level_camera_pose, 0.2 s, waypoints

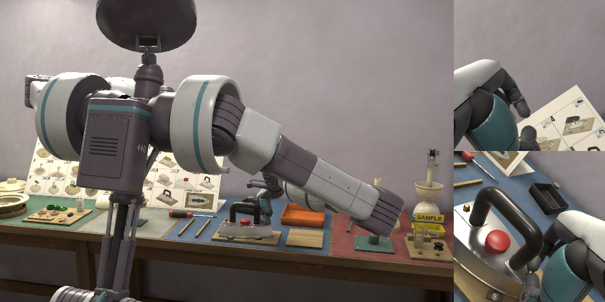R 143 617 1689, 0 100 -1, -9 1 100, 0, tips 24 46 133, 27 71 135, 9 54 90. L -162 334 2026, 11 93 35, -29 37 -88, 5, tips 25 -40 134, 26 -77 136, 9 -54 92. Base. Camera 677, 0 20 98, 100 0 0
R536654672500600499491501600000t500500500i500500500m500500500 L460584757511593535471537412005t500500500i500500500m500500500 B500500500

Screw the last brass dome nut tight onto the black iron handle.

R535654672500600499532501595000t501504498i501494497m500500498 L460584757512593535470536412005t500501500m500500499
